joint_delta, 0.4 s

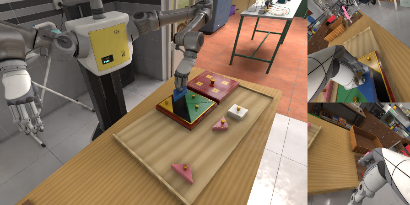R joints 46 131 -44 126 -85 51 -130, 413 -455 242, 0 0 -100, 93 -37 0, 104, tips 9 -10 133, 25 112 135, 6 113 135, -11 113 131. L joints 77 74 -78 135 85 -41 6, 509 131 109, 1 -1 -100, -29 96 -1, 4, tips 16 -38 134, 26 -59 136, 7 -59 135, -11 -46 62. Torso joints 599. Camera 976 -447 609, -59 50 -63, 67 74 -5

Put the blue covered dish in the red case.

R500500501500499500501500i500500500m500500500 L472521493528475514501496t500492498i499505498m500503499r500500500
